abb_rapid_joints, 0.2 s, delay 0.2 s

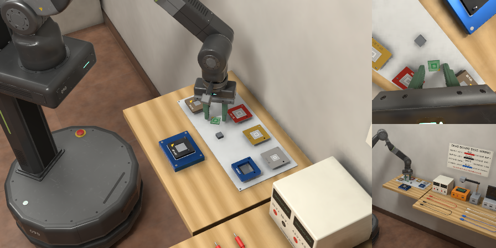R joints -7 59 72 0 49 85, 649 4 26, 0 0 -100, -98 -22 0, 40. Torso joints 478. Camera 1037 -925 1054, -32 61 -72, 91 41 -5
MoveAbsJ [-6.8,58.9,71.8,-0.2,49.1,84.5], vmax, fine, tool0;
g_MoveTo 39.5;
Set_torso [477.5];

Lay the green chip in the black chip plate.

MoveAbsJ [-6.7,59.2,71.7,-0.3,49.0,84.5], vmax, fine, tool0;
